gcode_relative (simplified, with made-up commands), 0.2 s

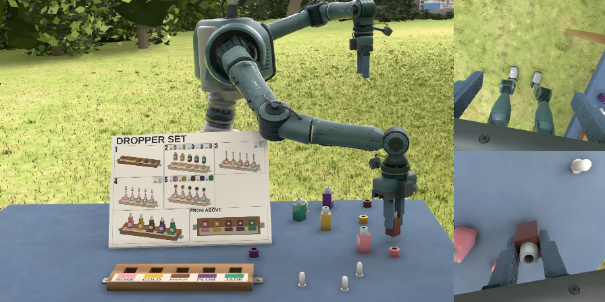R 453 -552 54, 0 0 -100, 78 63 0, 25. L 461 62 350, 0 0 -100, 0 -100 0, 110. Base. Camera 169 -1948 612, -9 96 -25, 100 8 -4

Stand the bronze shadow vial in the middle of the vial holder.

T1 G91 G1 X-9.6 Y-7.9 Z37.2 A0.0 B0.0 C-1.5 S15.9
